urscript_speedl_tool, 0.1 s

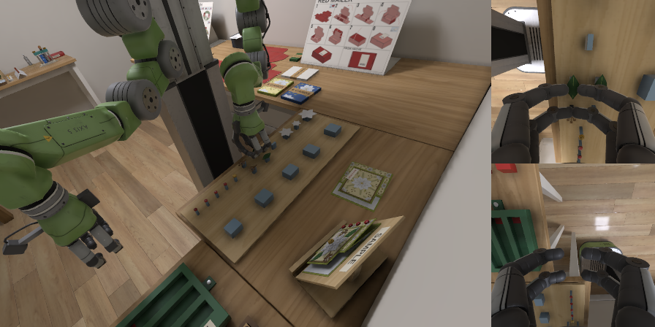R -367 402 242, 2 100 3, -71 0 70, 22, tips 18 -19 131, 18 19 130, -18 19 131, -18 -19 130. L -64 475 564, -2 100 -3, 71 0 -70, 11, tips 19 13 131, 18 -14 130, -18 -6 130, -18 6 129. Base. Camera 1312, -12 67 73, 98 18 0

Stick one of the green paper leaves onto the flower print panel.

speedl(in_tool([0.000, 0.000, 0.000, 0.00, 0.00, 0.00]), a=5) # right
rq_move(211) # right
set_thumb([0.000, 0.000, 0.000]) # right
set_index([0.000, 0.000, 0.000]) # right
set_middle([0.000, 0.000, 0.000]) # right
set_ring([0.000, 0.000, 0.000]) # right
speedl(in_tool([0.030, 0.172, -0.020, 0.01, -0.01, 0.35]), a=5) # left
rq_move(255) # left
set_thumb([0.000, 0.000, 0.000]) # left
set_index([0.000, 0.000, 0.000]) # left
set_middle([0.000, 0.000, 0.000]) # left
set_ring([0.000, 0.000, 0.000]) # left
set_base([0.000, 0.000, 0.00])
